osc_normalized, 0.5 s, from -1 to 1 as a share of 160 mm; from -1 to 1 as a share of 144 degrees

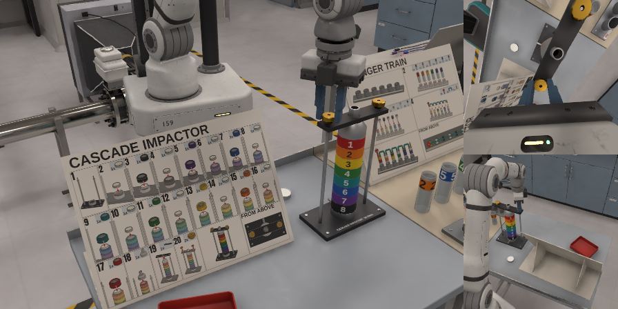R 568 225 285, 0 0 -100, 73 69 0, 26. Base. Camera 1304 -193 683, -83 24 -51, 30 95 -3

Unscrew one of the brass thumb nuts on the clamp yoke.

[0.000, 0.000, -0.004, -0.003, -0.002, 0.362, 0.99, 0.000, 0.000, 0.000]
